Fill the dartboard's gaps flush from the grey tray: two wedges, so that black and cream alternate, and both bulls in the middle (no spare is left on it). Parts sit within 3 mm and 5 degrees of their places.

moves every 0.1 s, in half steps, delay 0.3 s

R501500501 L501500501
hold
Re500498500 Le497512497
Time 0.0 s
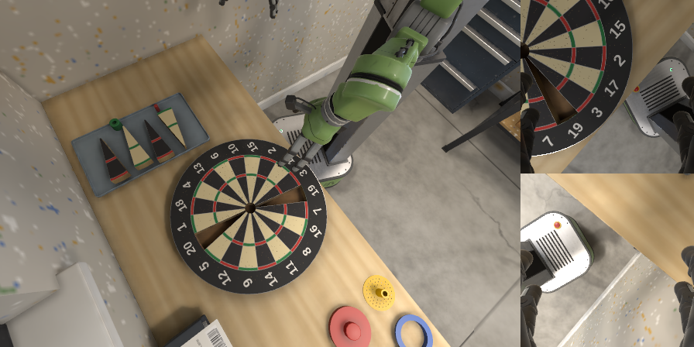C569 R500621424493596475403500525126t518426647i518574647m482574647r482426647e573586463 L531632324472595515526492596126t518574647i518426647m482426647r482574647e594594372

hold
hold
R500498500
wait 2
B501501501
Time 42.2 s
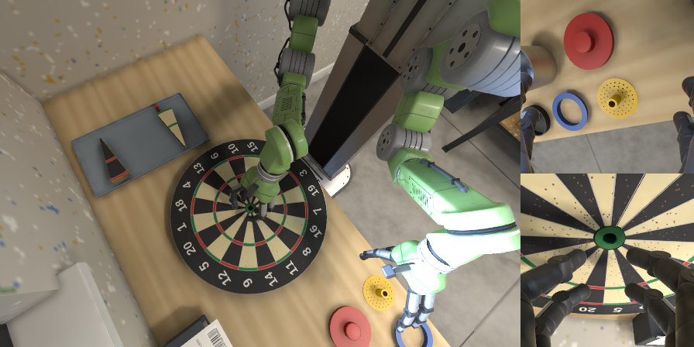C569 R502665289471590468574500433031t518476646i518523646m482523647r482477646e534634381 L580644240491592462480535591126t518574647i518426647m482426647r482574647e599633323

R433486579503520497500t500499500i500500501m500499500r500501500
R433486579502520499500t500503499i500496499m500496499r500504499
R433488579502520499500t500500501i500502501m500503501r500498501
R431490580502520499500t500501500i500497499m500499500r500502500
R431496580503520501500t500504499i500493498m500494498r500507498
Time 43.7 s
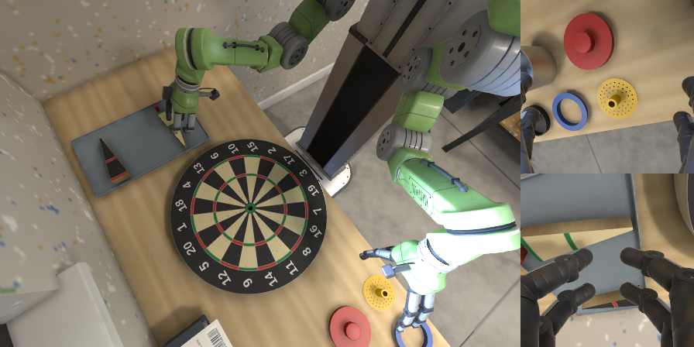C569 R447659352463592487530499405024t518480647i518520647m482519647r482480647e527633400 L580644240491592462480535591126t518574647i518426647m482426647r482574647e599633322

R440510570501518504500
R453506554501514504500
R469506536501510502500
R486502519
hold
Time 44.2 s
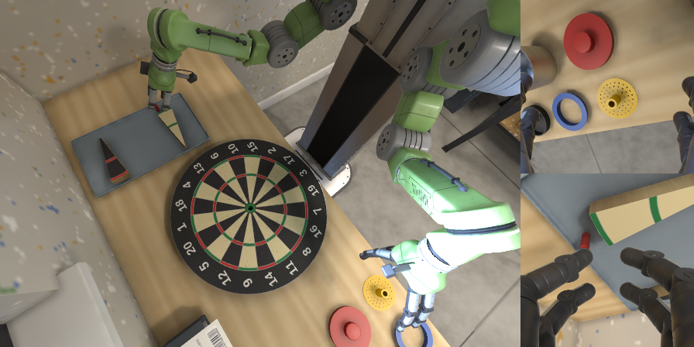C569 R429662372460592494513500401024t518480647i518520647m482519647r482480647e520634401 L580643240491592462480535591126t518574647i518426647m482426647r482574647e599633323

hold
hold
hold
hold
hold
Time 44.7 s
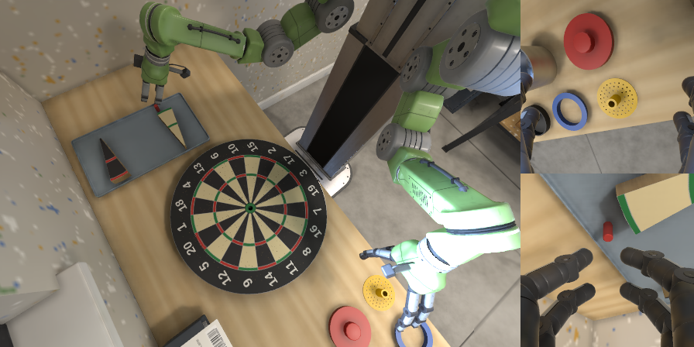C569 R426662376460591496510500401024t518480647i518520647m482519647r482480647e519634401 L580644240491592462480535591126t518574647i518426647m482426647r482574647e599633323

R502500499
hold
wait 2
R494512500
R485526500
R478540500
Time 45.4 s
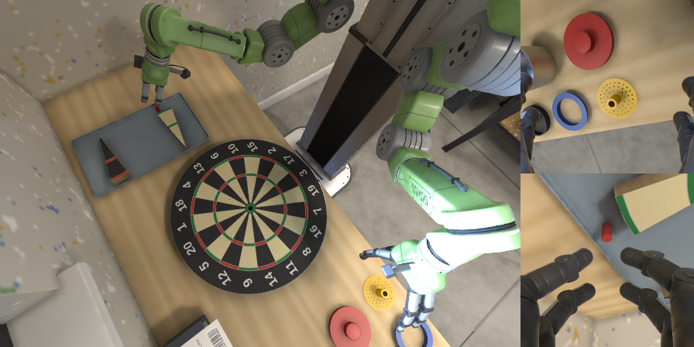C569 R426663375460591496510500401024t518480647i518520647m482519647r482480647e519634401 L580644240491592462480535591126t518574647i518426647m482426647r482574647e599633323

R480548499
R489542500
R496532501
R501516502
R503504501
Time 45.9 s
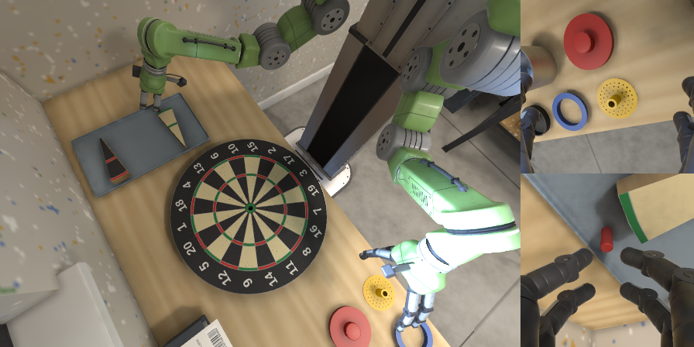C569 R421673375460592496511500401024t518480647i518520647m482519647r482480647e517636401 L580644240491592462480535591126t518574647i518426647m482426647r482574647e599633323

hold
Ri500501500
Rt500503500i500497500m500497500r500503500
Rt500505500i500495500m500495500r500505500
Rt500505500m500495500r500506500
Rt500505500i500495500m500494500r500506500
Rt500505500i500495500m500494500r500506500
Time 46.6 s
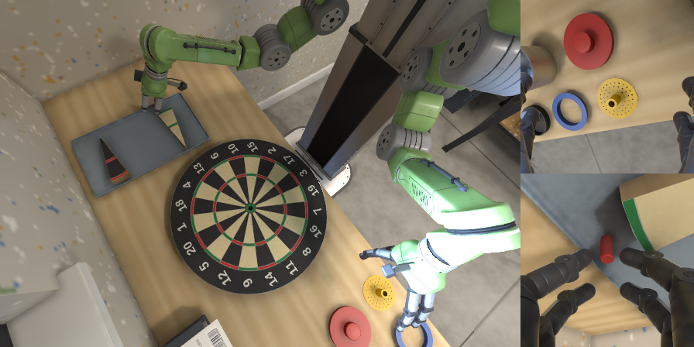C569 R421675375460591496510500401020t518482647i518518646m482518647r482481647e518637401 L580644240491592462480535591126t518574647i518426647m482426647r482574647e599633323

Rt500501500i500499500m500498500r500502500
Rt500504498i500494497m500495497r500506497
Rt500507496i500489495m500491495r500510495
Rt500509496i500487494m500489494r500511494
Ri500488495m500492497r500508497
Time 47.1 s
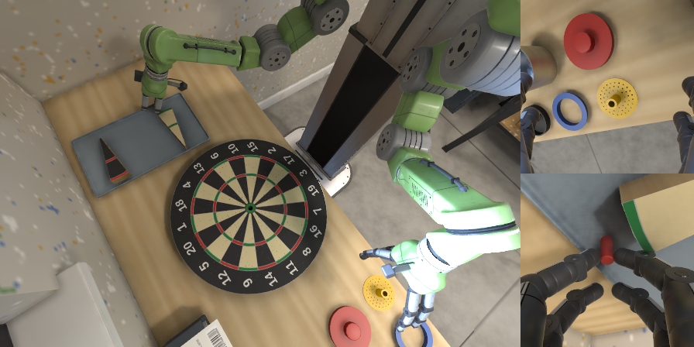C569 R421676375460591496510500401011t518487647i518513647m482511647r482489647e518637401 L580643240491592462480535591126t518574647i518426647m482426647r482574647e599633323

hold
hold
R501478502
R504458499
R514442488500496500500
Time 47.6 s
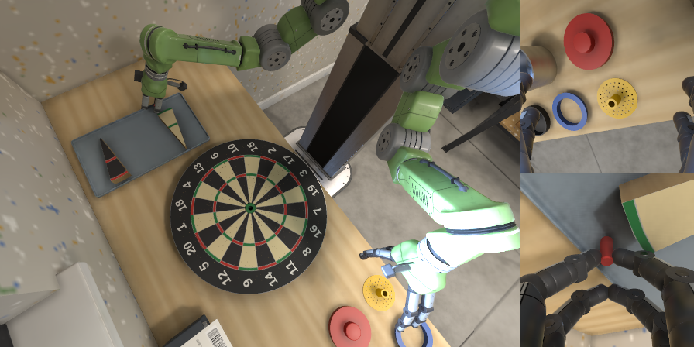C569 R421676375460591496510500401008t518488646i518512646m482506644r482494644e518637401 L580644240491592462480535591126t518574647i518426647m482426647r482574647e599633323

R526438474500494500500
R546456453499488498500
R564478435501484497500
R570490428501482497500
R571494426501480497500
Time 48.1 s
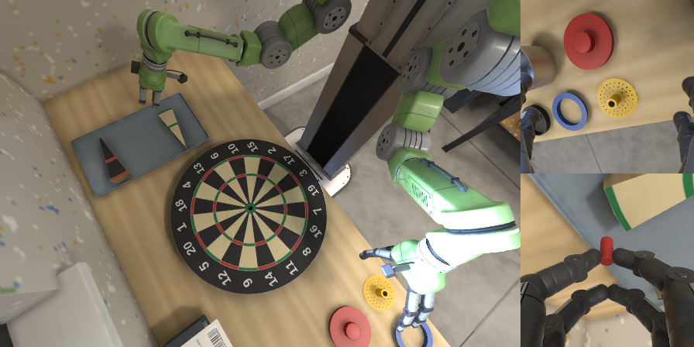C569 R427663369460591493516500401008t518488646i518512646m482506644r482494644e519633400 L580643240491592462480535591126t518574647i518426647m482426647r482574647e599633323

R573494425501480497500
R573494425499480496500
R571496426499480496500
R573498425499482498500
R573496425499482498500
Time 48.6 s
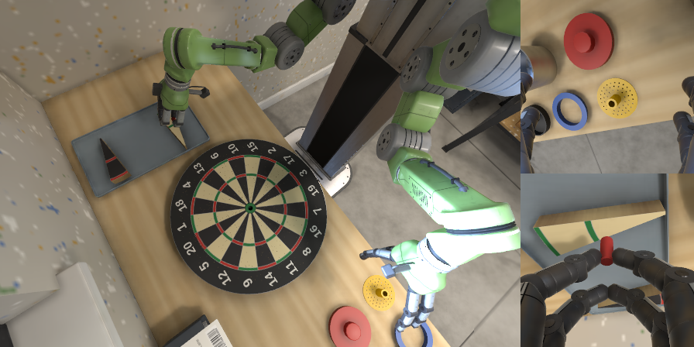C569 R446660348463592488533501406008t518488646i518512646m482506644r482494644e526633399 L580644240491592462480535591126t518574647i518426647m482426647r482574647e599633323

R571496426499480498500
R571500426499480498500
R573500425497480499500
R573498425497480499500
R572498428497480499500
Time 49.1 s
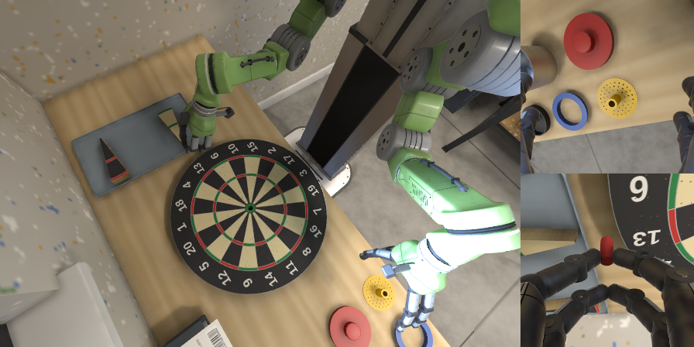C569 R466660327466592482549501413008t518488646i518512646m482506644r482494644e530632396 L580644240491592462480535591126t518574647i518426647m482426647r482574647e599633323

R572500428497480499500
R571500426498480501500
R570500427498482501500
R570502428498482501500
R569504431498482501500
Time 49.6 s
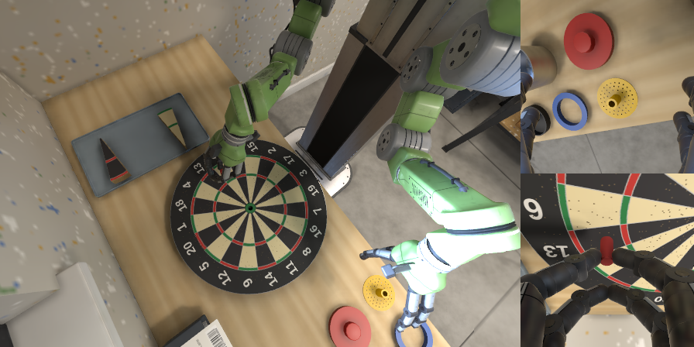C569 R486660306469592475564501423008t518488646i518512646m482506644r482494644e531630388 L580644240491592462480535591126t518574647i518426647m482426647r482574647e599633323

R563508438496482500500
R542518459496488500500
R520528481498494501500
R507520495
hold
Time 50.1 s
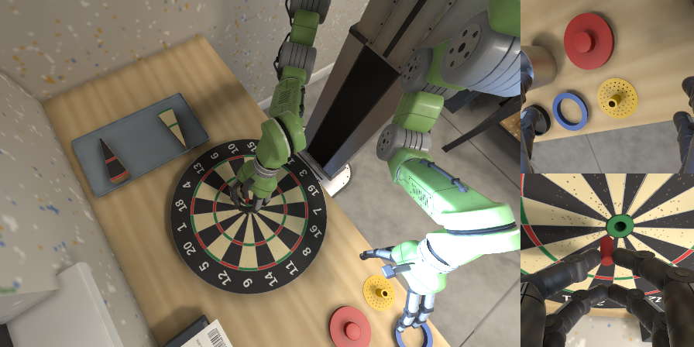C569 R502663288473591470575501433008t518488646i518512646m482506644r482494644e534629379 L580644240491592462480535591126t518574647i518426647m482426647r482574647e599633323

hold
hold
hold
hold
hold
hold
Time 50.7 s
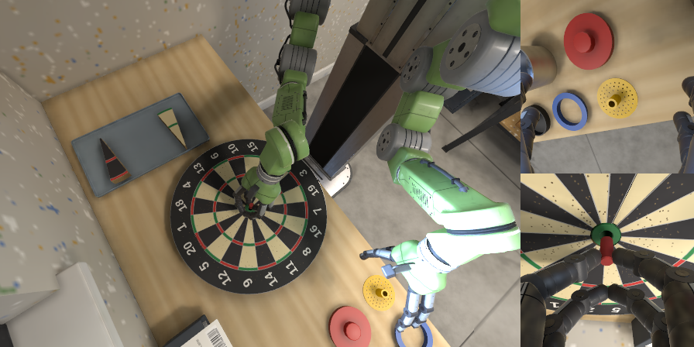C569 R503665287473591469575500434008t518488646i518512646m482506644r482494644e534630379 L580644240491592462480535591126t518574647i518426647m482426647r482574647e599633323

R500498504
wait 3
R498504501
R498508501
R498508501
R501508502
R501508502
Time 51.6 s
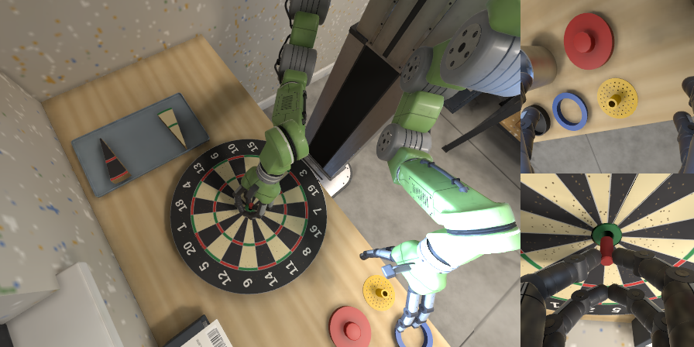C569 R503666287473591469575500434008t518488646i518512646m482506644r482494644e534631379 L580644240491592462480535591126t518574647i518426647m482426647r482574647e599633323

R501510502
R501512502
R501512504
hold
hold
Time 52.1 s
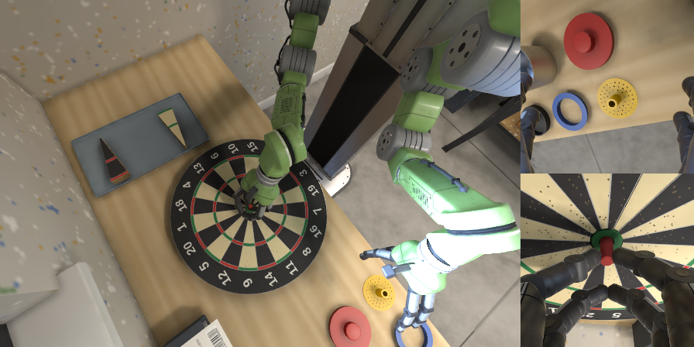C569 R503668287473591469575501434008t518488646i518512646m482506644r482494644e534631380 L580644240491592462480535591126t518574647i518426647m482426647r482574647e599633323

hold
Rt500504499i500494498m500496499r500503499
Rt501500500i500499500m500499500r500501500
Rt500499500i500501500m500501500r500499500
Rt500499500i500502500m500502500r500498500
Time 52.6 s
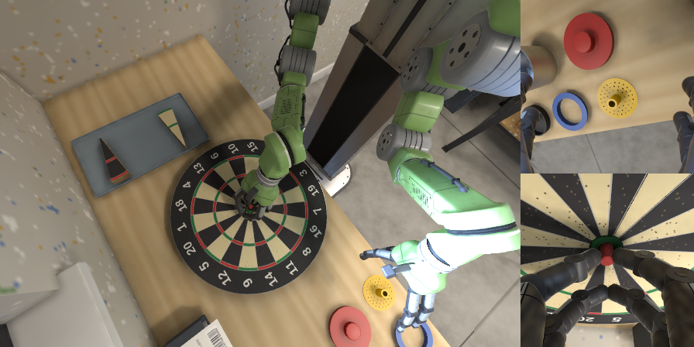C569 R503670287473591469575500434008t518488646i518512646m482506644r482494644e534632380 L580644240491592462480535591126t518574647i518426647m482426647r482574647e599633323

Rt499498500i500502500m500502500r500498500
Rt500497500i500503500m500503500r500497500
Rm500504500r500496500
Rm500506501r500494501
Rt500499500i500501500m500506501r500494501
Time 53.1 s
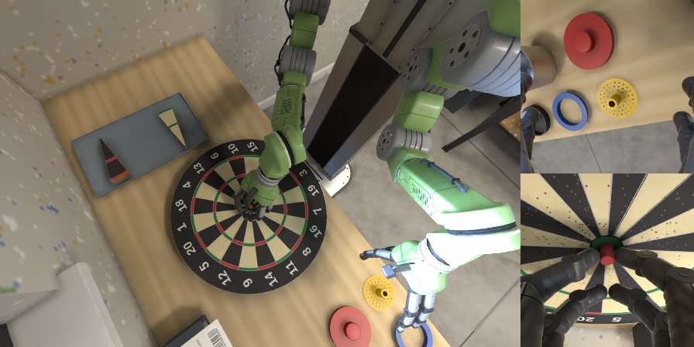C569 R503670287473591469575500434014t518485646i518515646m482509645r482491645e534632380 L580644240491592462480535591126t518574647i518426647m482426647r482574647e599633323

Ri500501500m500505501r500495501
Rt500499500m500503501r500496501
Rm500502501
hold
hold
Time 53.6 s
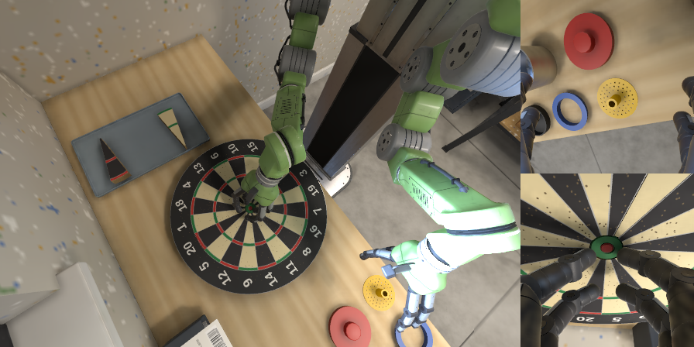C569 R503670287473591469575500434018t519483646i518517646m482517646r482483646e534632380 L580644240491592462480535591126t518574647i518426647m482426647r482574647e599633323

R499484503t500494500i500506500m500506500r500494500
R502464506499500498500t500488500i500512500m500512500r500488500
R513448516498498494500t500484500i500516500m500516500r500484500
R523440532496498491500t500485500i500516500m500516500r500484500
R536436546495496487500
R541438554493496483500
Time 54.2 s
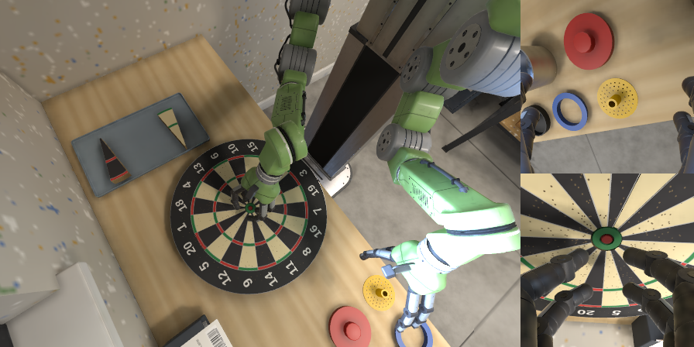C569 R504663289474591468576499435040t519471647i518527646m482527647r482473646e534630381 L580644240491592463480535591126t518574647i518426647m482426647r482574647e599633323

R541442554493496483500
R537448548494498485500
R529460536495498487500
R520474524498498490500
R510488513
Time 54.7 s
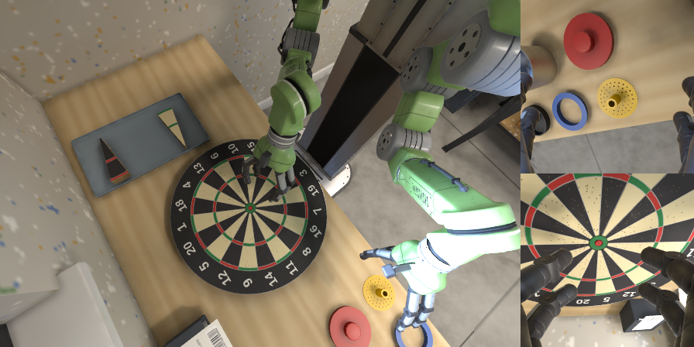C569 R515647301487591461576484438060t519462646i518538646m482538647r482462646e536626392 L580644240491592462480535591126t518574647i518426647m482426647r482574647e599633322

R504496505
R501498502500500500500
hold
hold
R501500504
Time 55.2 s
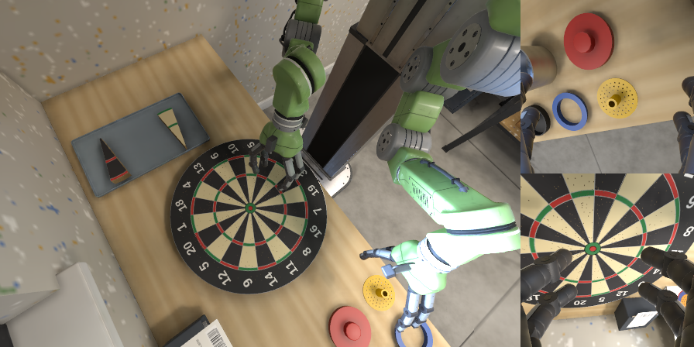C569 R518644304491591460576480438060t519462646i518538646m482538647r482462646e536625395 L580644240491592462480535591126t518574647i518426647m482426647r482574647e599633322

hold
hold
hold
hold
hold
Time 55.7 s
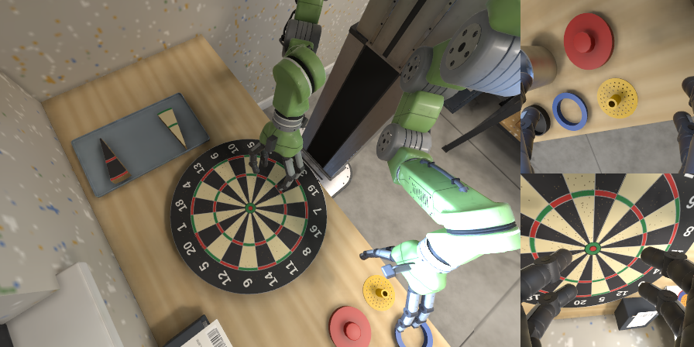C569 R518644304491591460576480438060t519462646i518538646m482538647r482462646e536625395 L580644240491592462480535591126t518574647i518426647m482426647r482574647e599633322

hold
hold
hold
hold
hold
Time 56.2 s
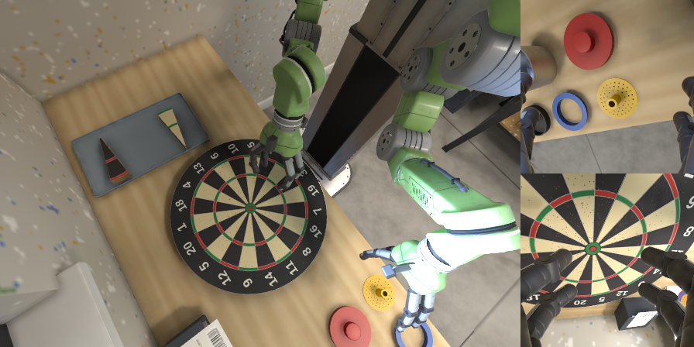C569 R518644304491591460576480438060t519462646i518538646m482538647r482462646e536625395 L580644240491592462480535591126t518574647i518426647m482426647r482574647e599633322

done
